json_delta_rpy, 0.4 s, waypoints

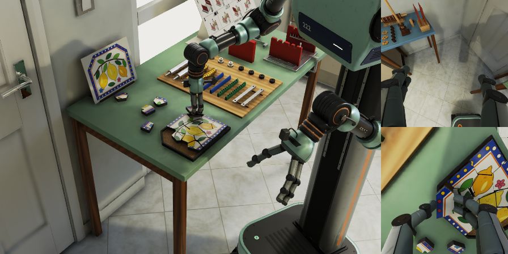R 328 -389 56, 0 0 -100, 28 96 0, 29, tips 0 -22 145, 12 24 146, -12 24 146. L 470 249 299, 71 1 -70, -6 -100 -8, 126, tips 0 75 145, 12 -74 147, -12 -74 147. Base. Camera 1039 883 1130, -37 -68 -63, -88 47 2

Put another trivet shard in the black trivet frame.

{"right": {"position": {"x": -0.4, "y": 2.6, "z": -1.9}, "rotation": {"roll": 0.2, "pitch": 0.1, "yaw": 0.1}, "grip": 0.12, "thumb": {"thumb_x": 0.0, "thumb_y": 11.1, "thumb_z": -4.0}, "index": {"index_x": 0.0, "index_y": -9.0, "index_z": -2.2}, "middle": {"middle_x": 0.0, "middle_y": -8.4, "middle_z": -2.8}}, "left": {"position": {"x": 0.0, "y": -0.3, "z": 0.0}}, "base": {"forward": 0.0, "left": -0.1, "turn_left": 0.0}}
